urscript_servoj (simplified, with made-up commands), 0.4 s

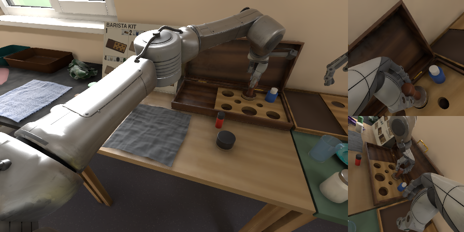R joints 73 75 -48 78 -74 75 158, 659 -329 194, 0 0 -100, 73 68 0, 52, tips 13 16 134, 26 84 135, 7 85 136, -11 43 71. L joints 99 14 -73 37 -105 65 -145, 795 -123 97, 0 0 -100, -98 20 1, 29, tips 15 -27 134, 26 -72 135, 7 -72 135, -11 -46 60. Torso joints 525. Base. Head 17 41. Camera 137 22 431, 71 22 -66, 29 -96 0
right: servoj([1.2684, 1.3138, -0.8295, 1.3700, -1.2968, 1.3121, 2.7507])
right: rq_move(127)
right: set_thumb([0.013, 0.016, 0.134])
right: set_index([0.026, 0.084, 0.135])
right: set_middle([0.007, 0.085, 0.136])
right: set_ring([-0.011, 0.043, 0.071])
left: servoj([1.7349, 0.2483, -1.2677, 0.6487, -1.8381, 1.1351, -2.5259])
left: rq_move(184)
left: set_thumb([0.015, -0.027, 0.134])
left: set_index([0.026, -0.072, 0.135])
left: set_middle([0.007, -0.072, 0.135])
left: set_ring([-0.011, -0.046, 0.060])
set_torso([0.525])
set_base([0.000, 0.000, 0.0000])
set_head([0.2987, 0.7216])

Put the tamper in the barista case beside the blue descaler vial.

right: set_thumb([0.013, 0.017, 0.134])
left: servoj([1.7348, 0.2583, -1.2691, 0.6667, -1.8388, 1.1387, -2.5168])
left: rq_move(221)
left: set_thumb([0.016, -0.048, 0.128])
left: set_index([0.024, -0.062, 0.132])
left: set_middle([0.006, -0.063, 0.132])
left: set_ring([-0.011, -0.046, 0.061])
set_base([0.000, 0.000, -0.0002])
